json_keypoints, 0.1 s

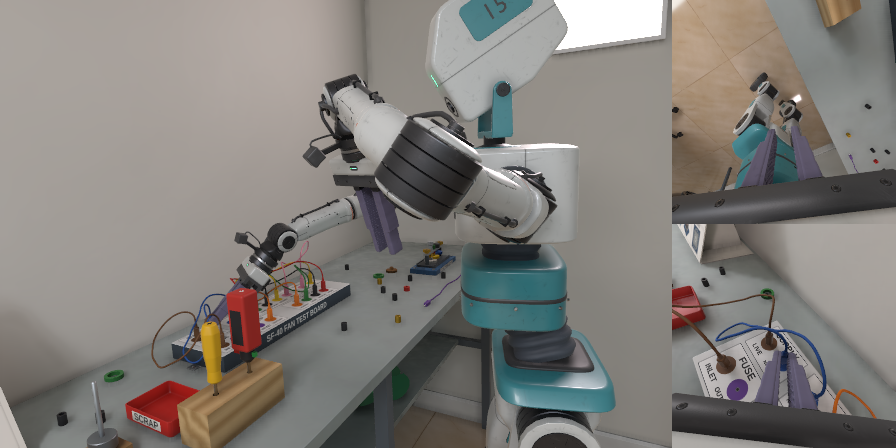R 722 47 923, 58 41 -70, 57 -82 0, 11. L 256 215 1149, -17 -24 -95, 81 -59 0, 24. Base. Camera 115 989 1324, 28 -94 -17, -96 -28 -6
{"right": {"points": [651.9, -1.5, 1007.1, 712.7, 59.9, 922.5, 730.5, 34.6, 922.5]}, "left": {"points": [276.7, 243.7, 1263.7, 273.4, 201.7, 1149.2, 237.9, 227.5, 1149.2]}, "base": [0.0, 0.0, 0.000]}

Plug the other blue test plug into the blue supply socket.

{"right": {"points": [652.1, -1.4, 1005.4, 715.8, 55.4, 920.4, 727.3, 39.0, 920.5]}, "left": {"points": [277.2, 243.8, 1263.5, 273.9, 201.9, 1149.0, 238.3, 227.6, 1149.0]}}
